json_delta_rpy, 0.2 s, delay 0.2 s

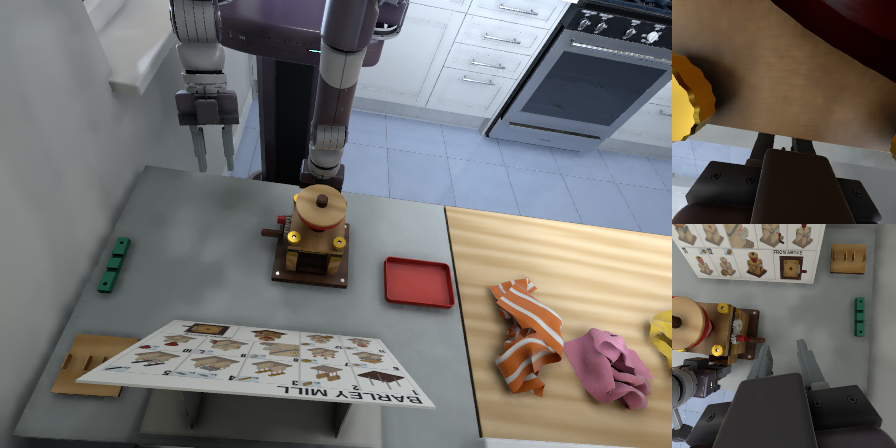R 459 -86 233, 48 12 -87, 26 -97 0, 36. L 377 114 46, 2 1 -100, 0 -100 -1, 26. Base. Camera 886 83 716, -56 10 -83, -5 99 15

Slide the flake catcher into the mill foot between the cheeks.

{"left": {"position": {"x": 5.6, "y": -0.3, "z": 0.0}, "rotation": {"roll": -0.7, "pitch": -3.2, "yaw": 0.0}}}
